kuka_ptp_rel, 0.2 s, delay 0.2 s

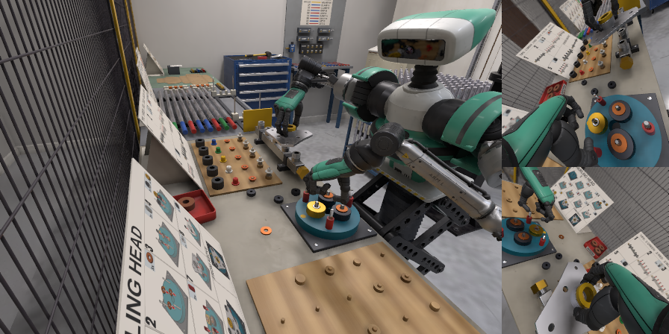R joints 112 78 -78 139 86 -73 39, 406 -167 155, 0 0 -100, 90 44 0, 39, tips 15 19 124, 23 73 125, 6 73 125, -10 43 55, -22 42 51. L joints 57 56 -34 125 80 -80 1, 450 136 90, -1 0 -100, -58 81 0, 24, tips 17 -20 107, 17 -74 108, 7 -43 74, -10 -40 66, -21 -39 60. Torso joints 191. Base. Camera 807 591 480, -29 -83 -48, -95 32 1

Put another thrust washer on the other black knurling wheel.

R: PTP_REL {A1 -0.03, A2 -0.07, A3 -0.03, A4 -0.08, A5 -0.04, A6 0.01, A7 -0.01}
R: GRIP(24.3)
L: PTP_REL {A1 3.49, A2 -6.33, A3 -3.21, A4 -8.89, A5 -6.40, A6 0.25, A7 3.35}
L: GRIP(23.6)
